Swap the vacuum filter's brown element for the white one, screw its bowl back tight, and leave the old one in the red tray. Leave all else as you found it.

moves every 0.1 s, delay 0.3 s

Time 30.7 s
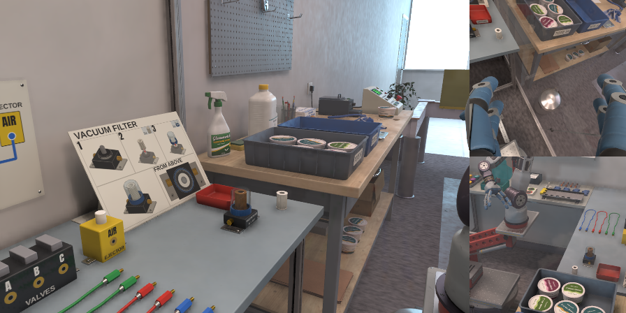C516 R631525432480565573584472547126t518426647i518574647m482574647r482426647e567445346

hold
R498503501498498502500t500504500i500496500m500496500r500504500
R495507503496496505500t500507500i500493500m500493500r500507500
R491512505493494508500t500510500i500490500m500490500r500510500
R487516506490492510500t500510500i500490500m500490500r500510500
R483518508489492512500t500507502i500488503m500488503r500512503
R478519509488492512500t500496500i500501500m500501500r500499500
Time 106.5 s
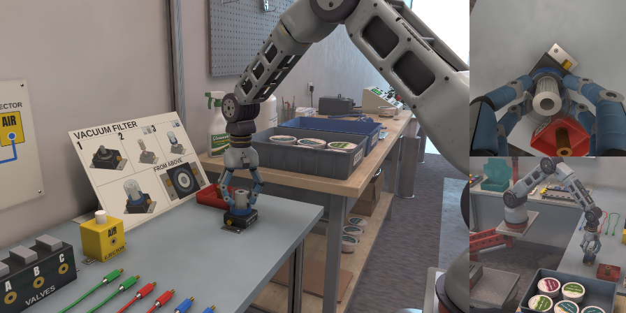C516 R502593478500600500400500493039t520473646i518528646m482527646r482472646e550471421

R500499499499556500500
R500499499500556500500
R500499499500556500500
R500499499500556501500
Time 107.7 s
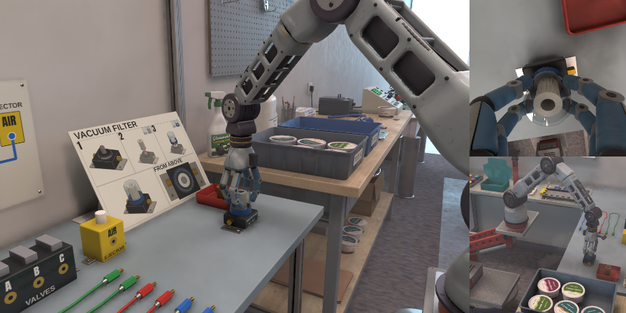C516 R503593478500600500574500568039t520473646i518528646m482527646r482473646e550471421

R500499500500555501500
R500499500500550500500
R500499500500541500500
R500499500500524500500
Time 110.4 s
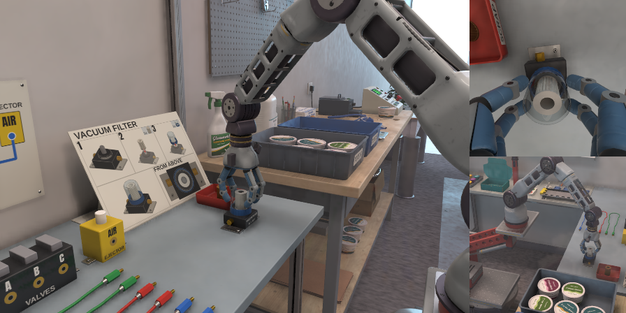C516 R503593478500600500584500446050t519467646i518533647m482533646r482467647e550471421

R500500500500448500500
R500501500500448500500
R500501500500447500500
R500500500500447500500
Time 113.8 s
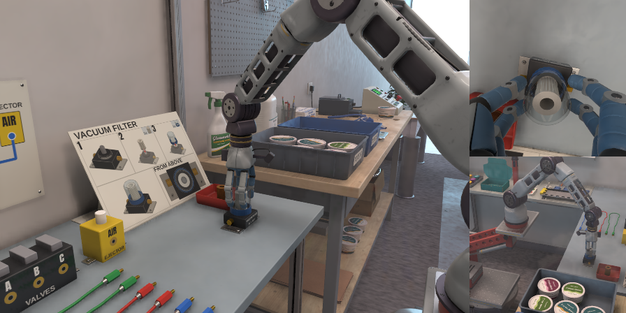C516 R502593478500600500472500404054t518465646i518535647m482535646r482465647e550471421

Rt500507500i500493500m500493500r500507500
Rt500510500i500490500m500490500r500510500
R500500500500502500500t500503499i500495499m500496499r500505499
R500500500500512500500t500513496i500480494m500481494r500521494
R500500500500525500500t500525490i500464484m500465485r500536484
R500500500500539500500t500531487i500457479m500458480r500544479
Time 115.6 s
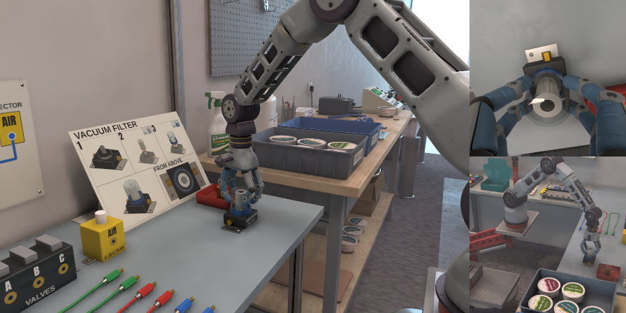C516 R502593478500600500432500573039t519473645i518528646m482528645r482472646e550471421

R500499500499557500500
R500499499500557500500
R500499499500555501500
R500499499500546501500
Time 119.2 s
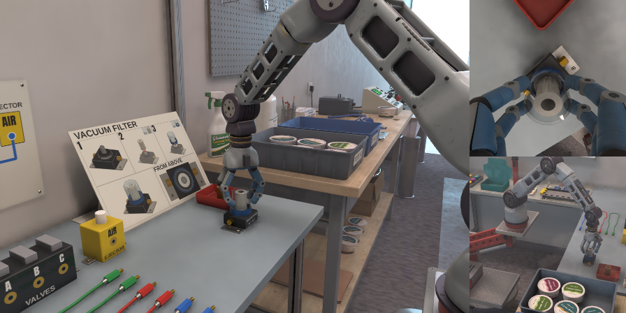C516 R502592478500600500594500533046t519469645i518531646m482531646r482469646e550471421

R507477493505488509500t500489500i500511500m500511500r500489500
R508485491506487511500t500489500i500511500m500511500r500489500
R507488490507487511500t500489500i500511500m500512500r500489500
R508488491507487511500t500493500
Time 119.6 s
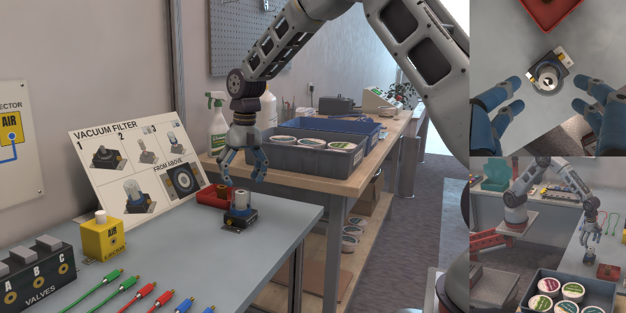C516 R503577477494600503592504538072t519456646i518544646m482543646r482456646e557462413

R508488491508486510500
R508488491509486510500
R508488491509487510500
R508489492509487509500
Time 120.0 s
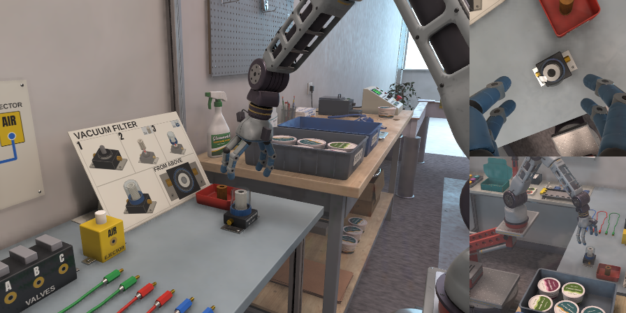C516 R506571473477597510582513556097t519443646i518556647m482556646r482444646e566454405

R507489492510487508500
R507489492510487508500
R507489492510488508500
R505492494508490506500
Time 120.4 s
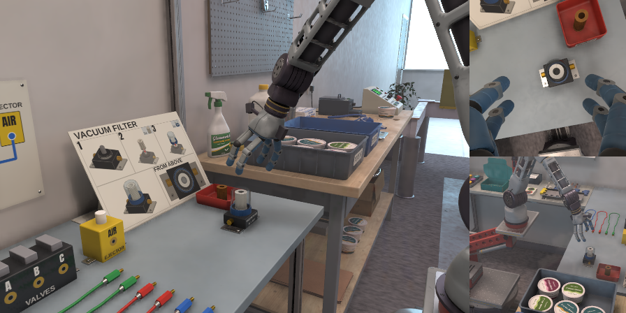C516 R509566470461591516567515573099t519442646i518557647m482558646r482442646e574449398

R503495496506493504500
hold
R501499500501499501500
R500500500
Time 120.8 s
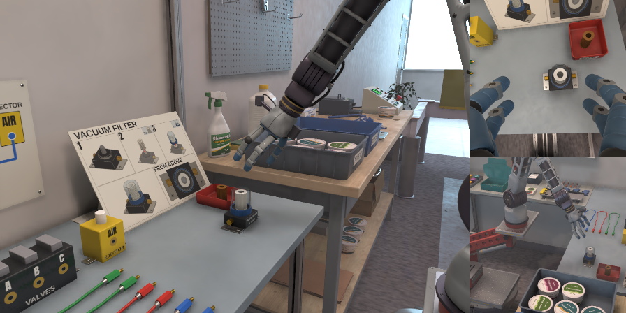C516 R512561467449583521552511585099t519442646i518557647m482558646r482442646e580446393

hold
hold
hold
hold
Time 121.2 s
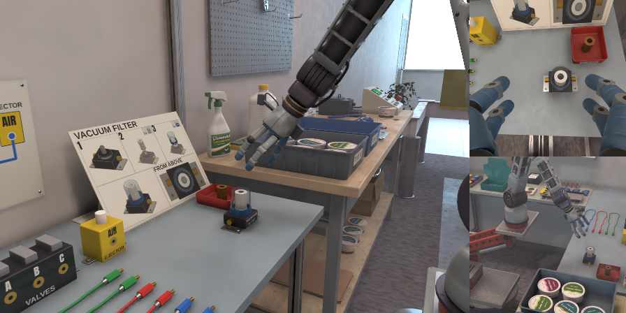C516 R512561466447582521549510586099t519442646i518557647m482558646r482442646e580445392

hold
hold
hold
hold
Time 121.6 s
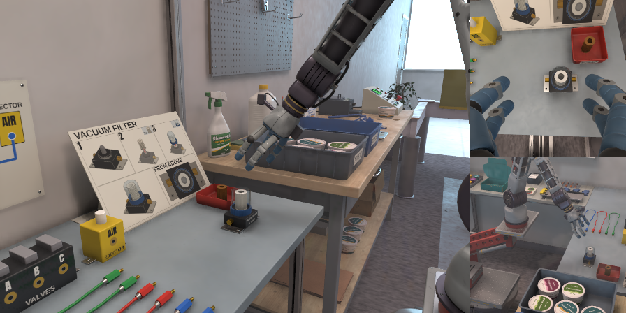C516 R512561466447582521549510586099t519442646i518557647m482558646r482442646e580445392

hold
hold
hold
hold
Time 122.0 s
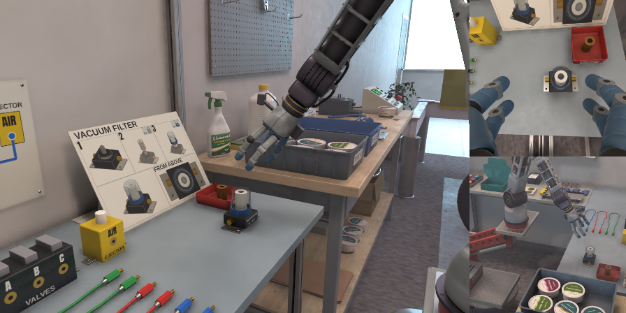C516 R512561466447582521549510586099t519442646i518557647m482558646r482442646e580445392

done
